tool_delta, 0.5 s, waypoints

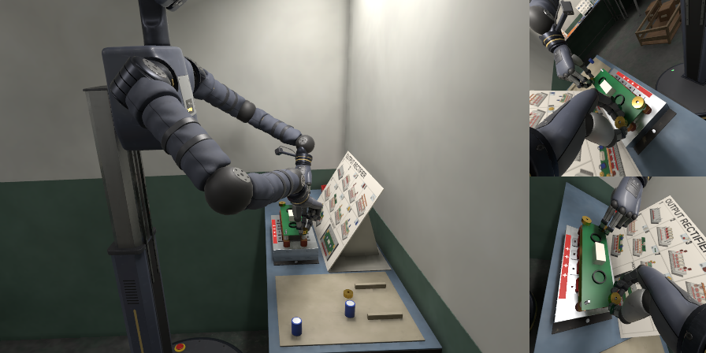R 103 518 1005, 0 100 0, 54 0 84, 17, tips 15 30 124, 24 62 126, 6 64 125, -10 43 56, -22 42 51. L 101 518 1222, 0 100 0, 27 0 96, 18, tips 16 -30 124, 24 -62 125, 6 -63 125, -10 -43 56, -22 -42 51. Base. Camera 1475, -1 32 95, 100 4 0

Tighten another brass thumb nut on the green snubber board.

R500500500500500619485t502514496i499493498m500492497r500500500l501499500 L500500499500500612485t501486496i499506499m500507498r500500500l501500500 B500500500
